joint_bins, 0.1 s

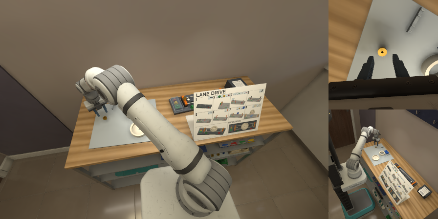R joints -42 58 68 -1 54 13, 571 451 78, 0 -1 -100, 48 -88 1, 40. Torso joints 598. Base. Head -9 52. Camera -1 139 763, 61 -9 -78, -15 -99 0

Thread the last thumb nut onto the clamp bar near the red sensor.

128 128 128 128 128 128 94 128 128 128 128 128 128
